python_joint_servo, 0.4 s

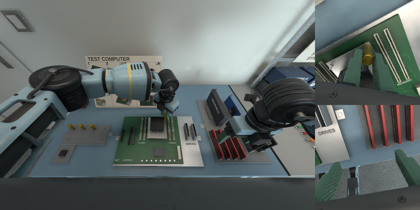R joints 108 69 -81 141 -89 94 -109, 326 -271 158, 0 0 -100, 1 -100 0, 84. L joints 113 4 -100 80 -90 79 -146, 496 -38 75, 0 -1 -100, -66 -75 1, 18. Torso joints 427. Base. Head 0 50. Camera 180 0 526, 64 0 -77, 0 -100 0
right.servo_j([1.891, 1.209, -1.410, 2.469, -1.550, 1.641, -1.896])
right.gripper.move(0.084)
left.servo_j([1.965, 0.076, -1.750, 1.388, -1.564, 1.381, -2.543])
left.gripper.move(0.018)
torso.move(0.427)
base.move(0.000, 0.000, 0.000)
head.move(0.000, 0.874)

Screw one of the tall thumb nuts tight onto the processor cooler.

left.servo_j([1.965, 0.076, -1.749, 1.388, -1.564, 1.381, -2.555])
left.gripper.move(0.033)
head.move(0.002, 0.874)
